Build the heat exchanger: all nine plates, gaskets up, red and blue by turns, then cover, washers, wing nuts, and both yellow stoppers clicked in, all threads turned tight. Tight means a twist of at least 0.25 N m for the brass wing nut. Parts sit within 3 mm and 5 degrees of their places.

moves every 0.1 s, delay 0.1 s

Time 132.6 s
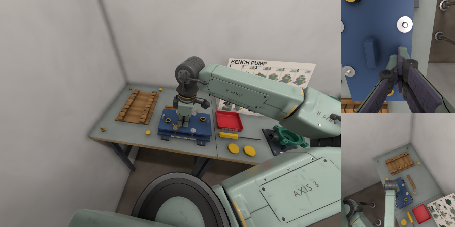C548 R512605327500600501482501402000e583550271

R488500485
R481500488
R476500494
R475500500
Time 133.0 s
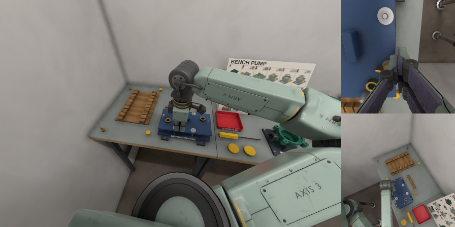C548 R505605323500600501482501402000e581547273

R476500506
R477500512
R483500516e488498524
R490500518
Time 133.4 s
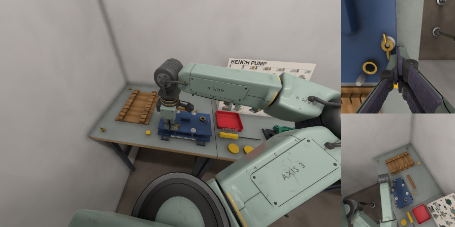C548 R496605327501600500482500402000e575544284

R499500518
R506500517
R514500514
R520501510
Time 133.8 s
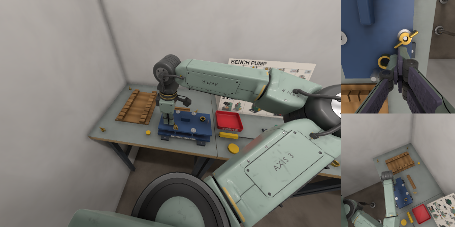C548 R498605334500600500482500402000e575545286

R525501505
R527500499
R525500492
R520500488
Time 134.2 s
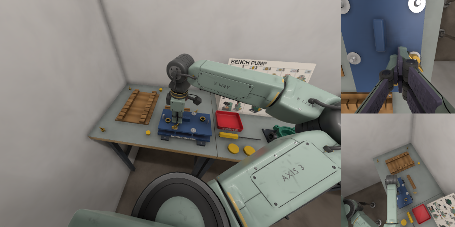C548 R508605333500600500482500402000e580547278

R514500485e509507481
R509500482
R500500482
R492501482
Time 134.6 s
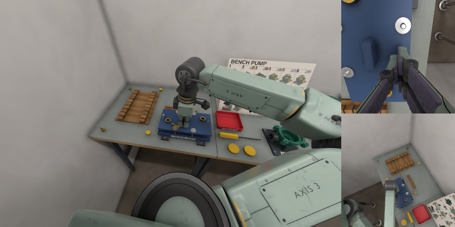C548 R513605327500600501482501402000e582549271

R484501486
R479500491
R476500497
R475500503
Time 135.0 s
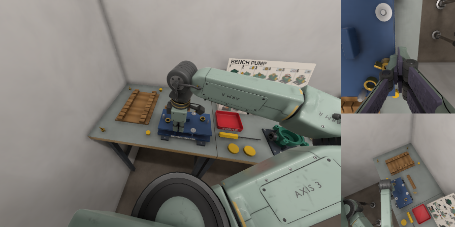C548 R504605322500600500482501402000e580546274

R476500509
R479500514e487497527
R486500517e490500522
R494500518
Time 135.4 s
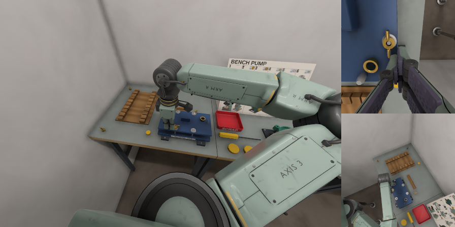C548 R496605328500600500482500402000e575543285

R502500518
R510500517
R517500513
R523500508
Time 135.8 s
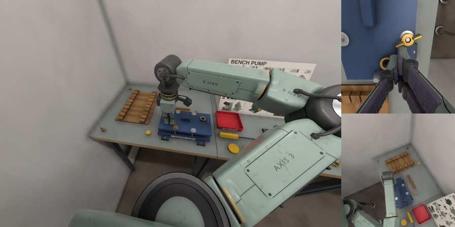C548 R499605334500600500482500402000e575544285

R525500501
R527500495
R523500490
R518500486
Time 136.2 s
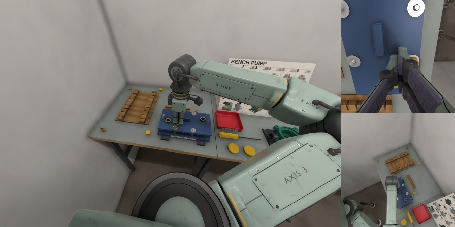C548 R509605333500600500482500402000e580547276

R511501483
R504501482e506504486
R497500482e503502493
R489500484
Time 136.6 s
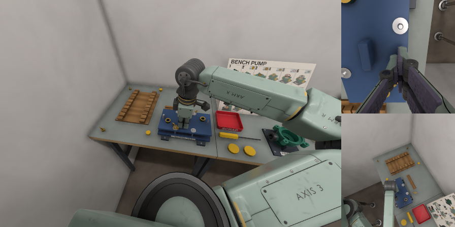C548 R512605326500600501482501402000e583549269

R482500488
R476500493
R474500501
R474501506
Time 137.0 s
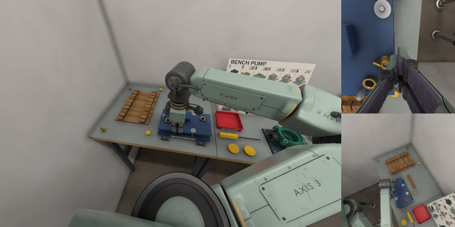C548 R503605323501600500482500402000e579545275

R478500511
R483500515
R490500518
R497500519
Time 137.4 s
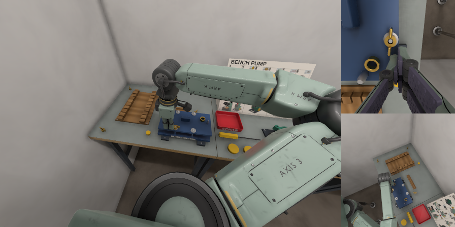C548 R496606328500600500482500402000e575542283

R506500517e500506505
R512500514e504508499
R510500509
hold
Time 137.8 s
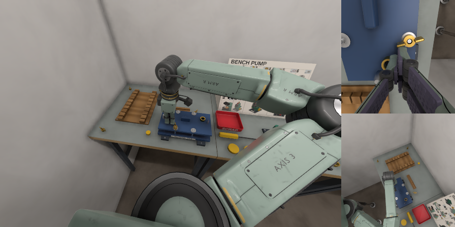C548 R498605334500600500482500402000e574543286

hold
hold
R501492500
R500484500500498500510
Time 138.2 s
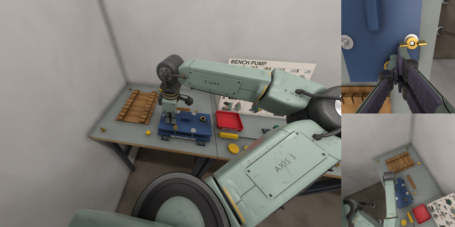C548 R498605334500600500482500402000e575544286

R496483500500491500507
R491486500500481500510
R484492500500468500500
R478497501500456500513e491517529
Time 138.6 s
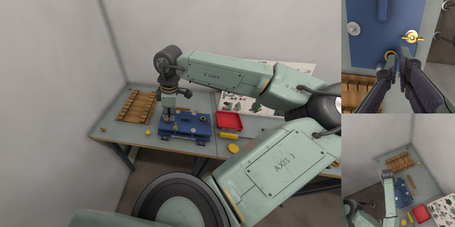C548 R495598335500600500511500401009e573544289

R476500501500450499500e489521533
R475501501500447500508
R475501501500447500500
R474500501500447500508
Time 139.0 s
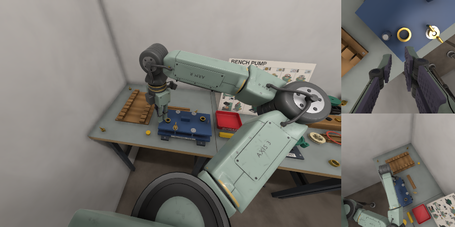C548 R485598335500600500570500429023e569550300

R474500501500447500500e481507524
R475500501500447500500e481502520
R475501501500447500500e480508522
R475503501500447500500e482501517
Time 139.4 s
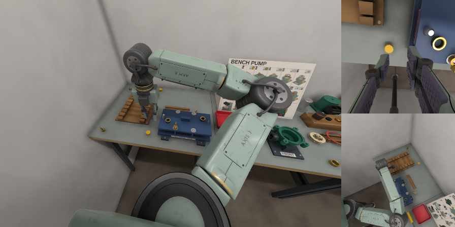C548 R473598336500600500599500510028e558555313

R474505501500446500500e480501517
R475505500500446500500e481505517
R475507501500446501500e479502515
R475507501500446501500e479504515
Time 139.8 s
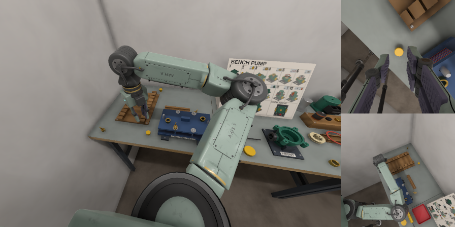C548 R462601336500600500561500579028e549556320

R474506500500446500500e478507516
R474507501500446500500e477501513
R475507501500446500500e478502512
R475506501500445501500
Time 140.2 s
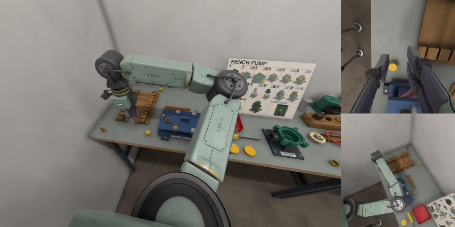C548 R451603336501600500486500599028e539557327

R474507501500446501500e478503511
R475507501500447500500e478500509
R475506501501446500500e477506510
R475507501500446501500
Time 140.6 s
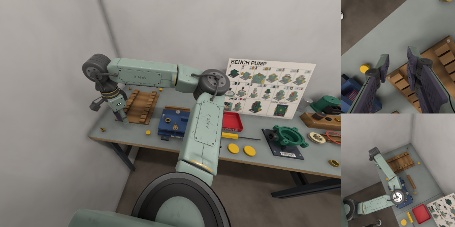C548 R440606337500600500419500558028e529560332

R474507501500446500500e477504508
R475507501500447500500e476499506
R475506501500446500500e476503506
R474507501500446501500
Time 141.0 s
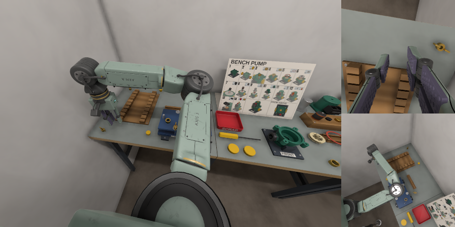C548 R429610337501600499402501481028e518562335

R474507501500446501500
R473506501500448501500
R469508500501456500500
R467510501501468500500
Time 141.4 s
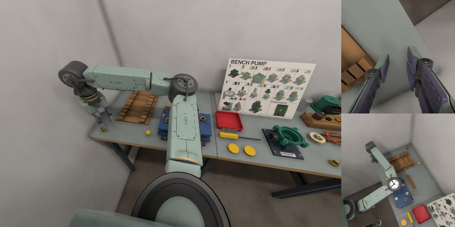C548 R416613338500600500440500420028e505567337

R472512501500482500500
R481514501
R490512500
R497508500
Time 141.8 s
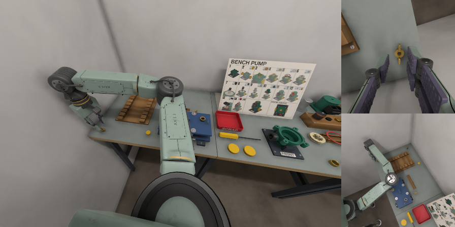C548 R408618338501600499454500411028e497569337

hold
R500501500
hold
hold
R500507500
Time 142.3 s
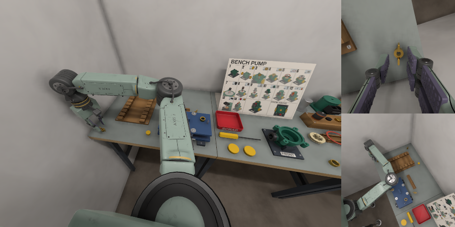C548 R407619338500600500454500411028e496570338

R500515500
R500519500
R500516501501500501500
R500509500
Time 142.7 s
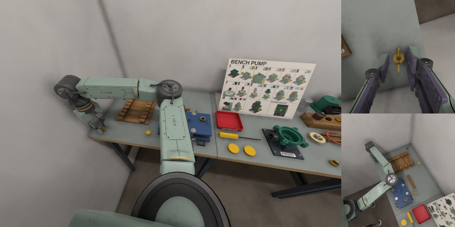C548 R407626338500600500454500411028e497573338

R500503500500500500500
hold
R500500500500500500480
hold
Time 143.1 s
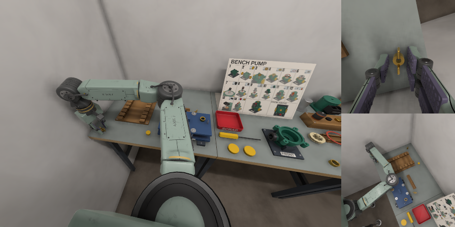C548 R407627338500600500454500411028e497574338

hold
hold
hold
hold
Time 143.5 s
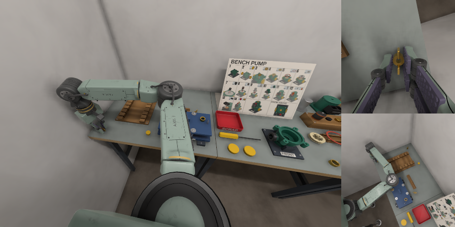C548 R407627338500600500454500411016e497574338

hold
hold
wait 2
R500492500
R501483501
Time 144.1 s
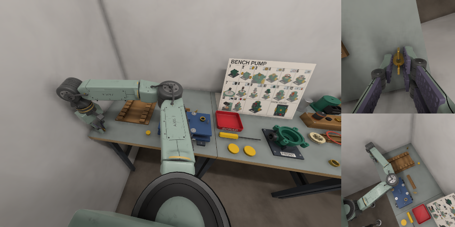C548 R407627338500600500454500411015e497573338

R505472501
R512466502500501500500
R528470505500508500500
R545479508499517500500
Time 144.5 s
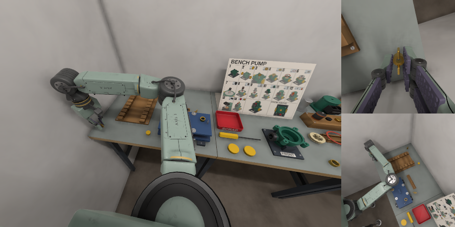C548 R410616339500600501453500412015e499568337

R554485510499531500500e553479491
R556485511499543499500e554474486
R557485510500550499500e554477482
R558486510500552499500e552482479
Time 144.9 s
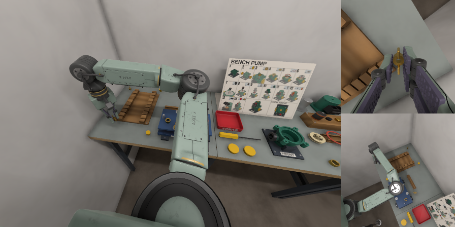C548 R431608342499600500421500439015e520560334

R557486510499552500500e549484476
R556486510499552500500e546484473
R557485511499553500500e544485470
R555487510499551499500e539492471
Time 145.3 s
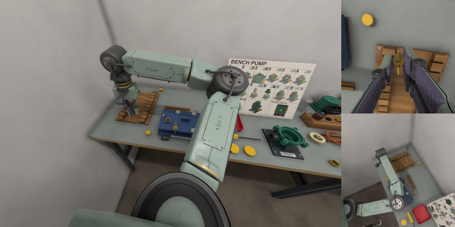C548 R459601347499600500403499523015e547551320

R556490511500552499500e537492469
R557492511500552499500
R557494510500552500500
R555497510500552500500
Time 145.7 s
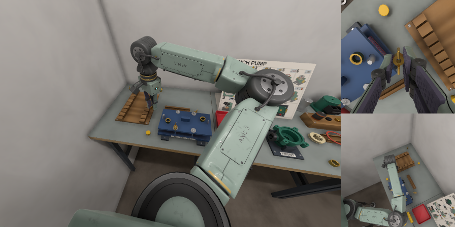C548 R483597352500600500447500585015e563548305

R552497510500549499500
R548497509500544499500e517495473
R533498506500531500500e512501483
R521499504500519500500
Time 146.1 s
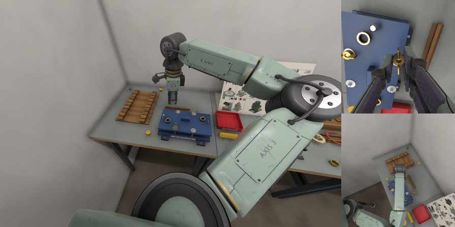C548 R505595356500600500513500599015e571545293

R510500502500509499500
hold
hold
R499500500500500500500
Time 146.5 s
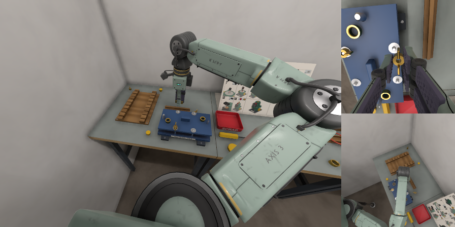C548 R509595356500600500525500597015e571545292

hold
R500501499
R499506497
R498513494
R499520495
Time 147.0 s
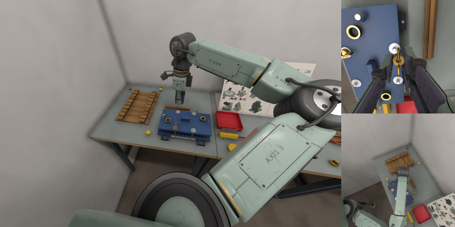C548 R509596356500600500525500597015e572545292

R500523496
R500519498
R500510500
R500504500
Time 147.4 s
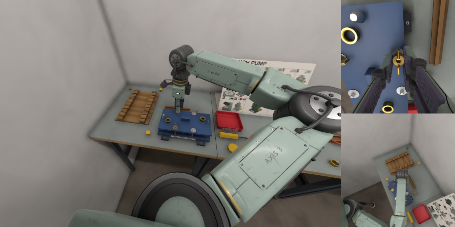C548 R508605354500600500525500597015e573549292

R500502500500504500500
R500501500500522500500e500498499
R499501500500541500500e501502500
R499501500500551500500
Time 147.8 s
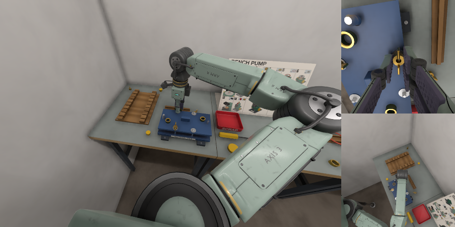C548 R508606354500600500538500593015e573549292

R499501500500552500500e501503501
R499501500500552500500
R499501500500553500500e501503501
R499501500500553500500e501504501
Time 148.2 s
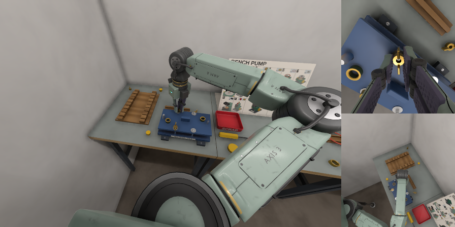C548 R508606354500600500595500531015e573549292

R499501500500553500500e500500500
R499501500500553500500e500502501
R499501500500552500500
R500501500500553500500e501503501
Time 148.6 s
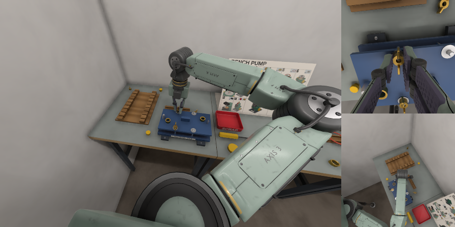C548 R508606354500600500589500455015e573548292

R500501500500552500500e501503501
R500501500500553501500e501504501
R500501500500553500500e501502500
R500501500500552500500
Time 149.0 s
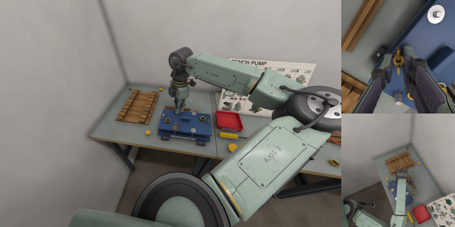C548 R508606354500600500531500405015e573549292

R500501500500550500510
R500501500500531500508
R500501501500511500500
hold
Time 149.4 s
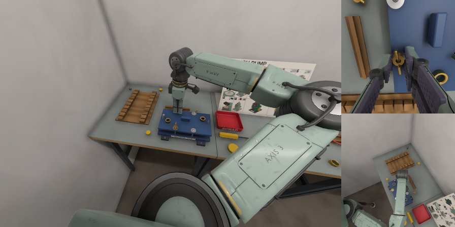C548 R508607354500600500475500403023e572545291

R500498500
R500491499
R500485499500499500487
R499487495
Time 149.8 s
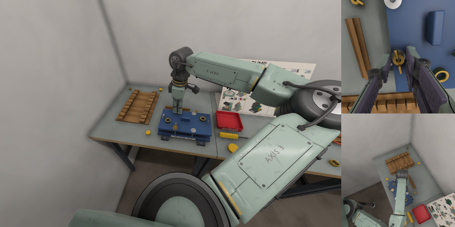C548 R508604354500600500475500403022e572543290

R498493490500500500480
R497497486e503500494
R497500487
R498502492
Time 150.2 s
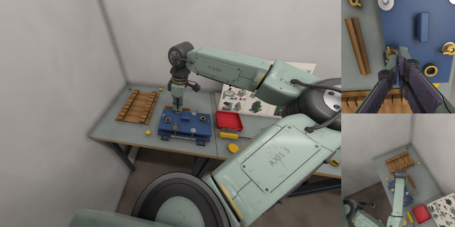C548 R507601351500600500475500403000e572542288

hold
hold
hold
R500505500
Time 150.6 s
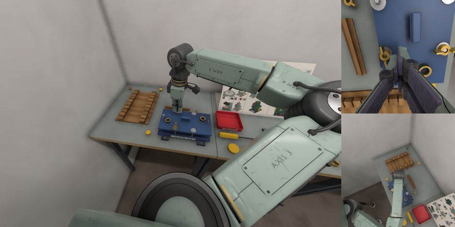C548 R507602349500600500475500403000e573543287

R498510501
R490507505
R483502510
R483500515
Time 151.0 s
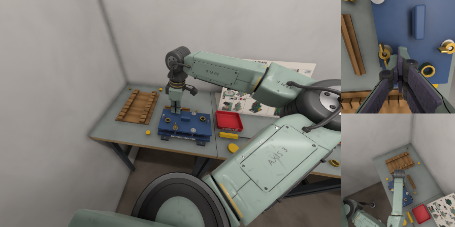C548 R503604351500600500475500403000e571543291

R488500517
R496500519
R503501518
R511500515
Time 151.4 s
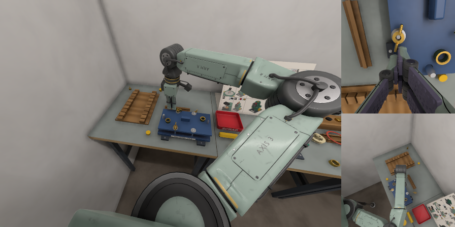C548 R500604357500600499475499403000e567543297

R518500511
R523500505
R526500499
R526500493
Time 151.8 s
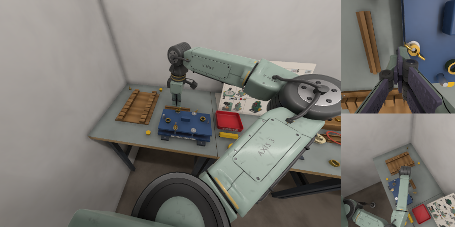C548 R508604361500600500475500403000e569544296

R522500488e513504482
R516500485
R510501482
R502501481
